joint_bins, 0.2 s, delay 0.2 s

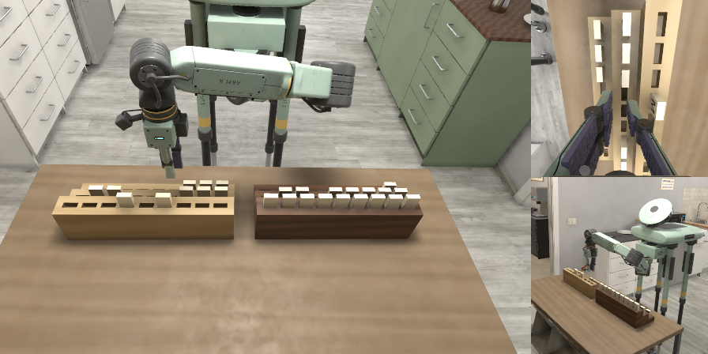R joints -39 116 66 109 57 101 10, 585 -163 163, 0 1 -100, 100 0 0, 18. Torso joints 570. Base. Camera 1135 -19 742, -67 8 -74, 4 100 7

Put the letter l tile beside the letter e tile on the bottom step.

155 132 141 110 131 125 123 39 128 128 128 128
